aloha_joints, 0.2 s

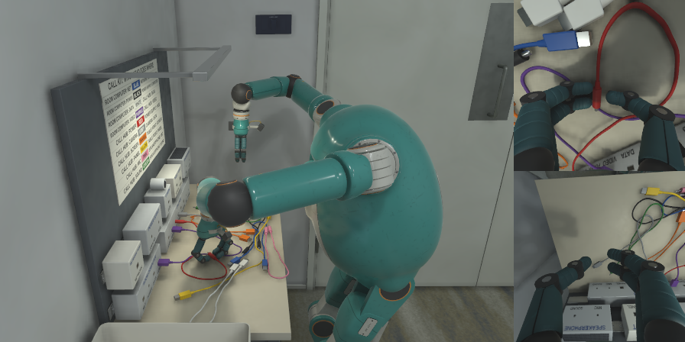R joints 71 94 -44 128 101 -91 -36, 361 -313 183, 4 0 -100, 0 100 0, 23, tips 0 -20 146, 12 19 146, -12 19 147. L joints 92 47 -88 106 81 -69 -58, 433 77 1, 4 -4 -100, 75 66 0, 17, tips 0 17 129, 12 -16 131, -12 -17 131. Torso joints 461. Base. Camera 284 1058 682, 1 -93 -38, -100 -1 -1
[1.603, 0.814, -1.544, 1.847, 1.405, -1.212, -1.013, 0.14, 0.000, 0.017, 0.129, 0.012, -0.016, 0.131, -0.012, -0.017, 0.131, 1.238, 1.641, -0.775, 2.240, 1.769, -1.585, -0.621, 0.18, 0.000, -0.020, 0.146, 0.012, 0.019, 0.146, -0.012, 0.019, 0.147, 0.461, 0.000, 0.000, 0.000]

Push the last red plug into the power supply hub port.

[1.602, 0.812, -1.548, 1.841, 1.401, -1.214, -1.012, 0.09, 0.000, 0.013, 0.129, 0.012, -0.012, 0.131, -0.012, -0.018, 0.131, 1.240, 1.640, -0.775, 2.239, 1.770, -1.586, -0.620, 0.18, 0.000, -0.021, 0.146, 0.012, 0.019, 0.146, -0.012, 0.019, 0.147, 0.461, 0.000, 0.000, 0.000]
